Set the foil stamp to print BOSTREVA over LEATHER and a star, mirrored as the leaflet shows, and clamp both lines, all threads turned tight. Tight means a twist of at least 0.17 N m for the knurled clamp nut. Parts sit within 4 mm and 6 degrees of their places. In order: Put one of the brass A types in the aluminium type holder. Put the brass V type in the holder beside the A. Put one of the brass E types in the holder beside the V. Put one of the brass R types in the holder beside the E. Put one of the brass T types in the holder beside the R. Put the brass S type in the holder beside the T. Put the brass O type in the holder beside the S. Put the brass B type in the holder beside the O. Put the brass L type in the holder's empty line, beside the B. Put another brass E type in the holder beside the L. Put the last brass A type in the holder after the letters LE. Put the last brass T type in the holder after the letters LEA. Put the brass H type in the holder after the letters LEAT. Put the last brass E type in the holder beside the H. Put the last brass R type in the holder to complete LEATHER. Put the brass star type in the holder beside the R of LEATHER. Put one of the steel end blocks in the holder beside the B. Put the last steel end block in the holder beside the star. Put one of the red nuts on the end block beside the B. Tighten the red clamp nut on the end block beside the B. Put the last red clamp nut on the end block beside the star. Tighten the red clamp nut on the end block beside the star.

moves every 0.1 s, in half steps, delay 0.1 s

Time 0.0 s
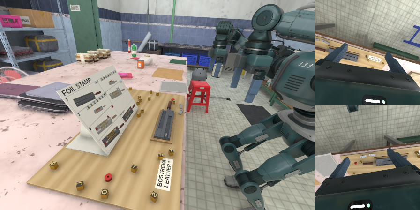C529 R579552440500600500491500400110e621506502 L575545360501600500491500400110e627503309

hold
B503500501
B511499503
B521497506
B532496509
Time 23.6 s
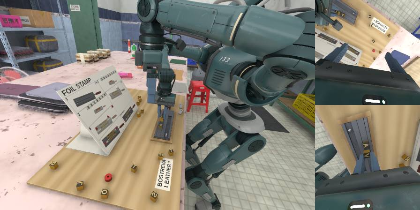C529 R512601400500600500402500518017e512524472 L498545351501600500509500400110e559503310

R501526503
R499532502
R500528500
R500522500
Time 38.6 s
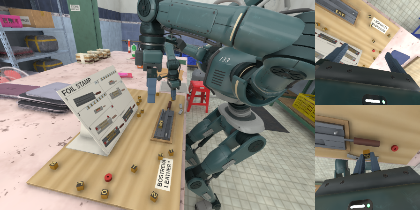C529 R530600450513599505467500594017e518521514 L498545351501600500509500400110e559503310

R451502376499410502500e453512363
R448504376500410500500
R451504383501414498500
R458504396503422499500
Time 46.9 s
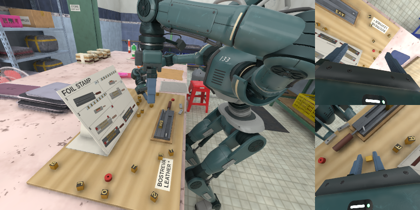C529 R498607455548570448425502434030e527551529 L498545351501600500509500400110e559503310

R498486503523550508500e532464546
R500486504522558510500
R500488504517560510500
R502490505511560509500
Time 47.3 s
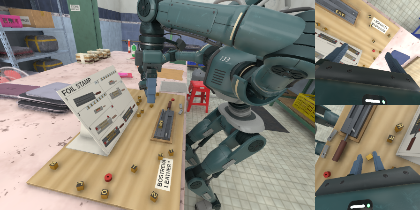C529 R498604455523580445406504466030e535544540 L498545351501600500509500400110e559503310

R504492509507562508500
R506494510502564508500
R506496510498564508500
R505496507492564507500
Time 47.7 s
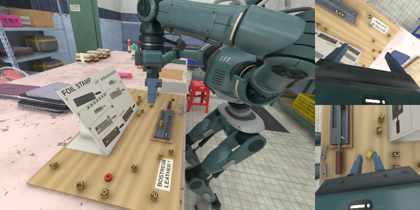C529 R500603457487582444402497519030e546541548 L498545351501600500509500400110e559503310

R504496509486562508500
R506496510482558508500
R507496508477554508500
R505494507480542507500
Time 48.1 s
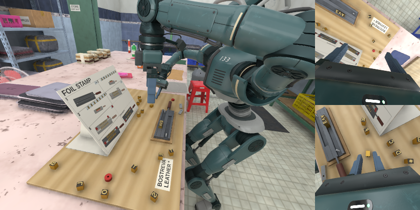C529 R501602459461573444416497554030e557543554 L498545351501600500509500400110e559503310

R503496506486528504500
R500496504492516502500
hold
hold
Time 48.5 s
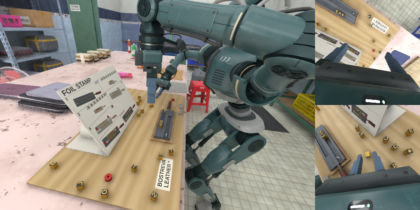C529 R502601460452568445424500565030e560544555 L498545351501600500509500400110e559503310

hold
R498524495
R499548490e476514489
R494554485
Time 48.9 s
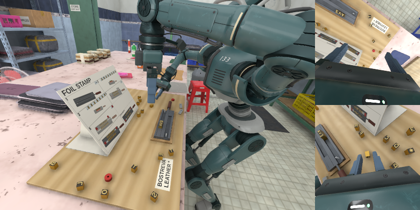C529 R501606459453569445424500565030e558546554 L498545351501600500509500400110e559503310

R489544482
R489532482500498500500
R489520487
R493510492
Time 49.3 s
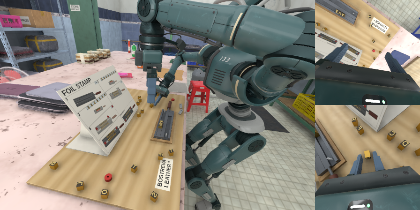C529 R499614455453568444423500564030e552550551 L498545351501600500509500400110e559503310

R496504495
hold
hold
R500500500500500500478
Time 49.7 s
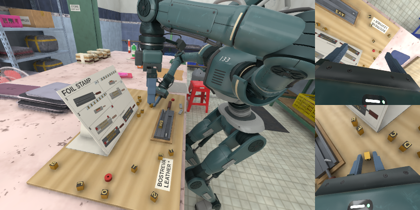C529 R499614454453568444423500564030e551550550 L498545351501600500509500400110e559503310

hold
hold
hold
hold
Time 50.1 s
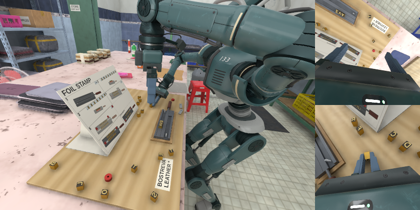C529 R499614454453568444423500564015e551550550 L498545351501600500509500400110e559503310

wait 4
R500498500
R500494500
R500490500
R500486500
R500486500
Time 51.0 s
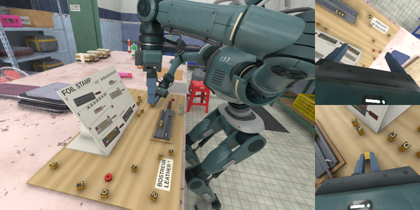C529 R499613454453569444424500564015e552549550 L498545351501600500509500400110e559503310

R502486501
R502486501
R500486500
R498488499
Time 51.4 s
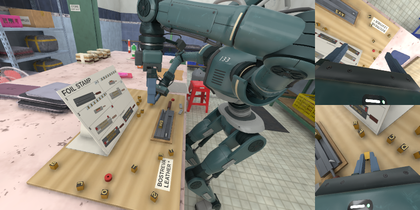C529 R499610455453568444424500564015e552548551 L498545351501600500509500400110e559503310

R500488500
R500486500
R502486501507496499500
R502490501519488499500
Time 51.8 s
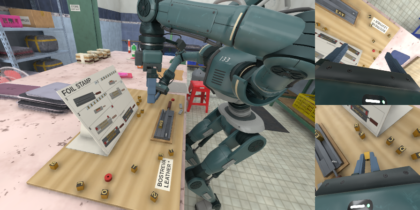C529 R499607455453569445423499564015e552547551 L498545351501600500509500400110e559503310

R503494502539470499500
R507496504559452497500e436456464
R509494505571436492500
R510494506573422489500
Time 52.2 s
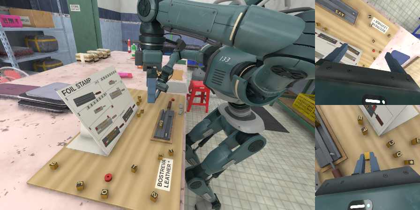C529 R500606455467586460409483538015e540538544 L498545351501600500509500400110e559503310

R511494504565414486500
R508494502555412485500
R505496498541410484500
R504500493530408487500e460482445
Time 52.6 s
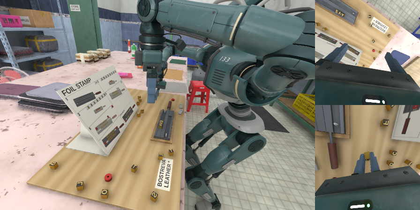C529 R501604456492599490406490468015e526531530 L498545351501600500509500400110e559503310

R500502491517406494500e476488466
R497506489506408501500e488498481
R495508488496408507500e500504500
R494508485490408517500
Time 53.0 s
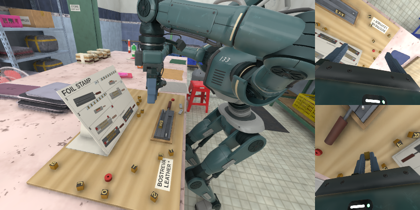C529 R501605454498600497457496410015e523530525 L498545351501600500509500400110e559503310

R493506484484410528500
R491506483481410538500
R488504481480412551500
R488502481480414560500
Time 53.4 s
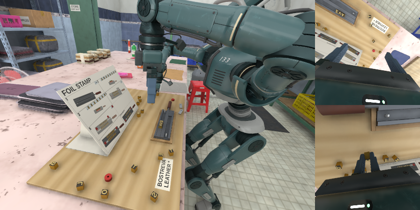C529 R499607450478595476526482405015e529534533 L498545351501600500509500400110e559504310

R489500482484424565500e546522549
R491500483487436564500
R495498488491454548500
R497498494496474532500
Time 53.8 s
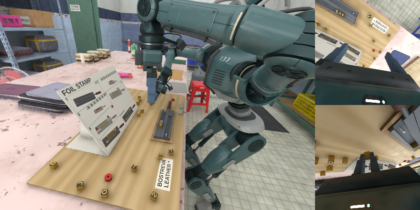C529 R498607447458576451573496431015e538539542 L498545351501600500509500400110e559503310

R498498496498488515500
hold
hold
hold
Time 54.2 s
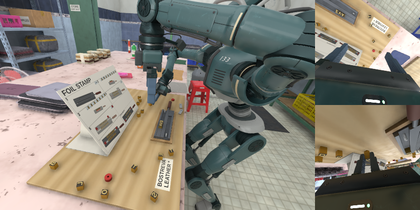C529 R497607446456573448577500436015e539540543 L498545351501600500509500400110e559503310

R497514501500502500500
R497526501
R499530502
R500524500
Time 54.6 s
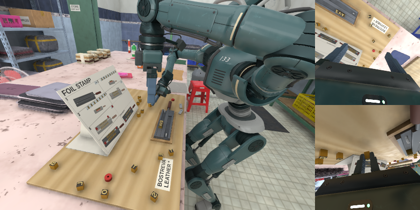C529 R497611446456573448576500435015e538543543 L498545351501600500509500400110e559503310

R500518500
R500512500
R500510500
R500508500
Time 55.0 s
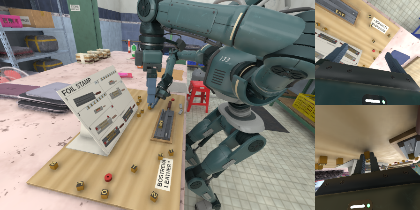C529 R497614446456573448576500435015e538545542 L498545351501600500509500400110e559503310

hold
R499504502500500500500
hold
hold
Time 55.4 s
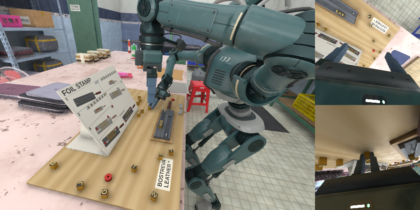C529 R497614446455572447576500435015e538545542 L498545351501600500509500400110e559503310

R500504500501500498513
hold
hold
hold
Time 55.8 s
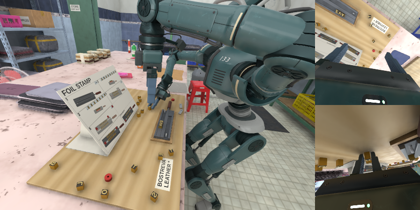C529 R497615446456573448576500435028e538545542 L498545351501600500509500400110e559503310

R501498503
R499496502
R500494500
R501490498
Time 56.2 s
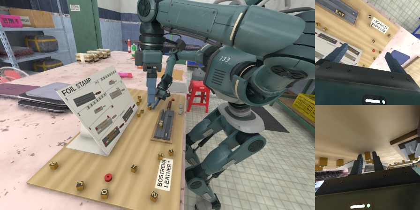C529 R497614446456573448576500435028e538545542 L498545351501600500509500400110e559503310

R500486500500500500504
R500482500
R500482500
R500484500
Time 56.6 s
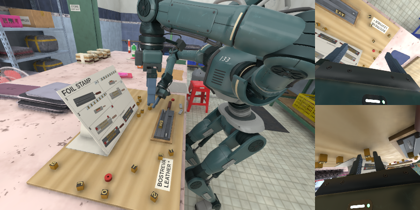C529 R497611446456573448576500435032e539543543 L498545351501600500509500400110e559503310

R500484500500506496500
R502484501499514486500
R502486501498528471500
R502488501496542459500
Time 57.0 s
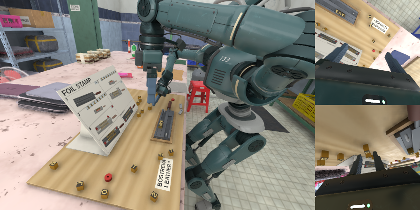C529 R497608447458576451571494430032e537540542 L498545351501600500509500400110e559503310

R502488504498554451500e467476472
R502490504500562447500e462472465 Le502496501
R502490501504568449500
R500490500507570451500
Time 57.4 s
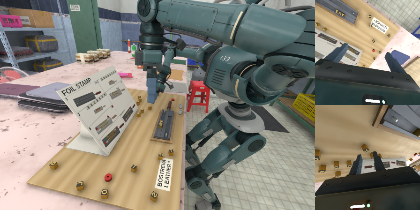C529 R497605447471589466529474408032e530535535 L498545351501600500509500400110e559503310

R498490499511572456500
R496494500514574460500
R495498497515572465500
R493498496519568471500e468486447
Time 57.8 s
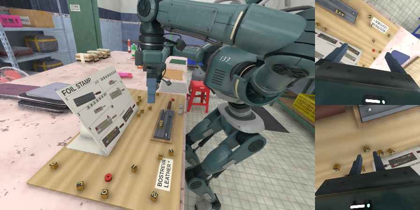C529 R496604447491599489462486409032e522533524 L498545351501600500509500400110e559503310

R495498497516554479500e474488453
R497498498511538488500
R499500502506520494500
R499502502504508498500
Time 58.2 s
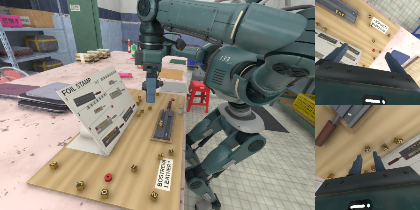C529 R496603447500600500435500424032e518531517 L498545351501600500509500400110e559502310

hold
hold
hold
R497522501497498501500
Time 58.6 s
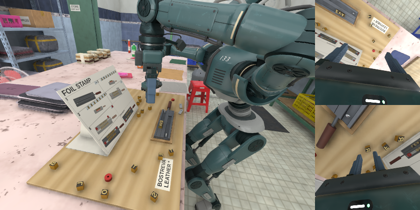C529 R495603447500600501434501425032e518531516 L498545351501600500509500400110e559503310

R496542500
R495548502500498500500
R496542500
R500530500
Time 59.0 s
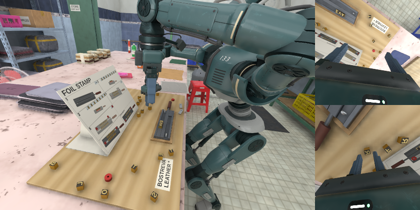C529 R495612447500600500435500424032e517536515 L498545351501600500509500400110e559502310

R500516500
R500506500
hold
hold
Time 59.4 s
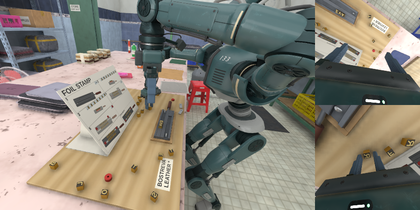C529 R495615447500600500435500424032e517537515 L498545351501600500509500400110e559502310

R500500500500500500477
hold
hold
hold
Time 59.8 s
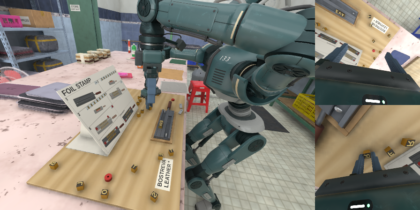C529 R495615447500600500435500424017e517537515 L498545351501600500509500400110e559502310

hold
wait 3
R500486500
R501468498
R506444485500504500500
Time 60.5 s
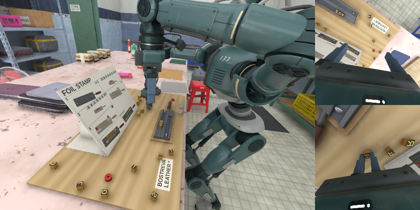C529 R495611447500600500435500424017e517536516 L498545351501600500509500400110e559502310

R516432468500510500500e495460484
R531446437500528500500
R545472408500552500500
R551490393498574499500
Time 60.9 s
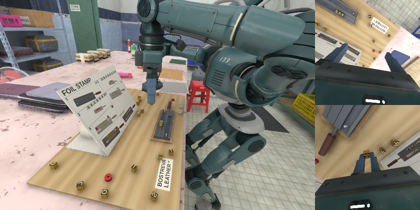C529 R499601437500600500424500435017e514530506 L498545351501600500509500400110e559503310

R551498393498590499500
R549502401498592499500
R543502412498582499500
R531502437498562499500
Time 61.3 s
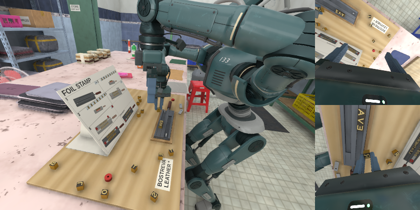C529 R510601415500600500400500493017e510530486 L498545351501600500509500400110e559503310

R520502461499538502500
R510500483499518502500
hold
hold
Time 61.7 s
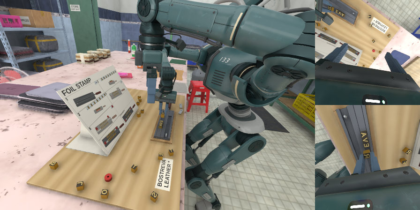C529 R514601407499600500402499519017e510530481 L498545351501600500509500400110e559503310

hold
R498508503
R497518505499498497500
R497528505
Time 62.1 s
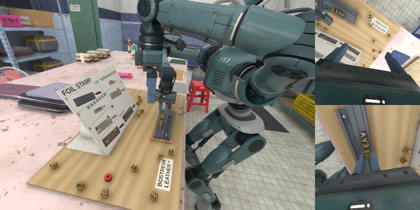C529 R514603408501600499402501518017e510531481 L498545351501600500509500400110e559503310

R499532502
R500530500
R500524500
R500518500
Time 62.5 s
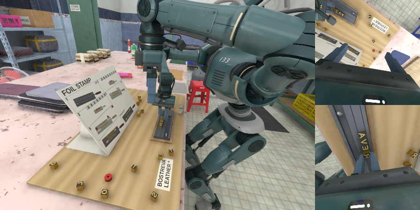C529 R514609408501600500402501518017e510534481 L498545351501600500509500400110e559503310

R501514498
R499510497
R498508495
hold
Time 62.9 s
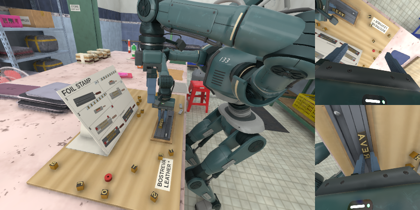C529 R514611408501600500402501518017e510536480 L498545351501600500509500400110e559503310

hold
R500502500500500500500
hold
R500504500500500500510
R498504499500500500508
hold
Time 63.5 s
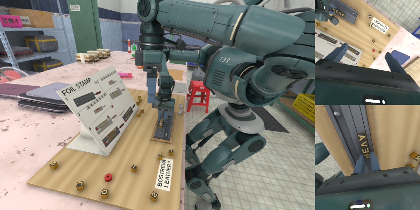C529 R513612407500600500402500517025e510536480 L498545351501600500509500400110e559503310

R500498500
R500496500 L502502501500500500460
R500482500 L506514501500498500460
R499466506 L515534502500494500460
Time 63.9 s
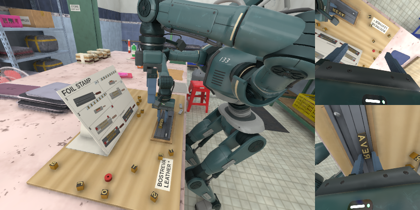C529 R513609408500600500402500518025e510535480 L499547351501600500510500400096e560504310

R492454535500494500500e502464538 L529564505500488500460
R482450568500486500507 L543590509500484500460
R471460601500468500500 L551608511500482500460
R466476621500452500500 L555618513499482502460
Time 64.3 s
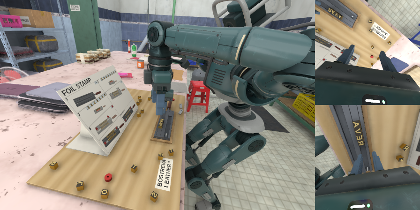C529 R509600424500600499400500500032e511528494 L508568353500600500522500402060e564510304

R464488629502440501500 L557620514502484501468
R464494629502432501500 L558618512502490501500e515540481
R464498629503430499500 L552612509500494500500e507534488
R464498629503430499500 L547598510e501540489
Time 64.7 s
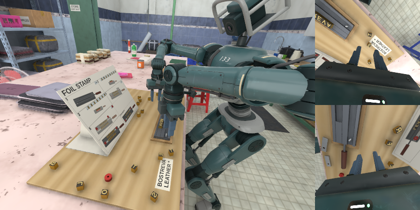C529 R502598449500600499409500458032e520529520 L519591355500600500529500404032e567520299

R463500631503430499500 L535572508e501542489
R464500629502430501500 L523544504
R466498621502434501500 L511520501
R470498610502440501500
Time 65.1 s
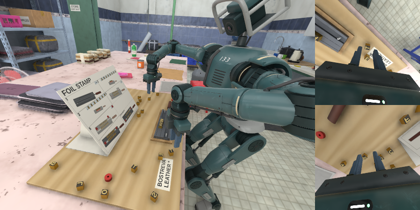C529 R493598479500600500446500416032e534531539 L524602356500600500529500404032e567526298

R478498579503454499500e537502532
R487500548503472499500e521494516
R493500521500488500500e507496504
R497500505500496500500e502498501
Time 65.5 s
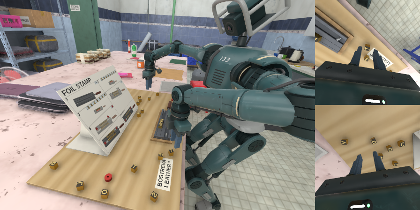C529 R491598489500600500462500407032e540531544 L524602356500600500529500404032e567526298

R500500500e498502499
hold
hold
L497522498
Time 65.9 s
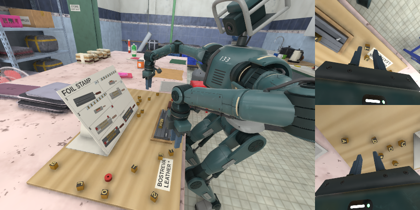C529 R491598489500600500463500407032e540531544 L524602356500600500529500404032e567526298

L493542496
L495550497503500499500
L499546497e497530498
L501532498e499526497
